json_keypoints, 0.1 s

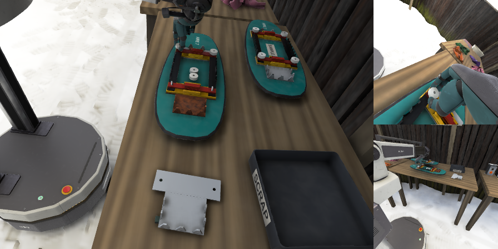R 646 93 921, 1 0 -100, -31 95 0, 20, tips 14 29 122, 23 64 123, 6 64 122, -8 28 64, -17 31 56. Base. Camera 684 -661 1338, 3 68 -73, 99 7 10
{"arm": {"points": [645.4, 93.2, 1041.3, 652.4, 74.0, 921.4, 640.0, 112.2, 921.2], "thumb": [13.7, 29.2, 121.5], "index": [23.2, 64.3, 122.5], "middle": [5.8, 64.2, 122.3], "ring": [-8.1, 28.3, 64.5], "little": [-16.7, 30.9, 55.9]}, "base": [0.0, 0.0, 0.000]}

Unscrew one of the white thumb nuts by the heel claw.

{"arm": {"points": [646.4, 92.6, 1041.5, 654.8, 83.6, 921.5, 637.5, 101.9, 921.5], "thumb": [16.9, 42.5, 118.1], "index": [22.4, 57.9, 121.4], "middle": [5.9, 57.7, 120.3], "ring": [-8.3, 28.6, 63.7], "little": [-16.3, 30.9, 56.6]}, "base": [0.0, 0.0, -0.001]}
